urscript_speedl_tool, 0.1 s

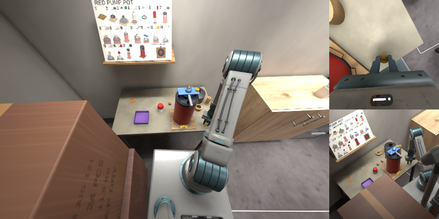R 333 782 421, -1 100 -1, 85 0 -52, 23. Base. Head 2 54. Camera 1512, 0 81 58, 100 0 0

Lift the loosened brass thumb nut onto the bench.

speedl(in_tool([0.000, -0.001, 0.010, 0.00, 0.00, 0.00]), a=5)
rq_move(215)
set_base([0.000, 0.000, 0.00])
set_head([0.00, 0.00])
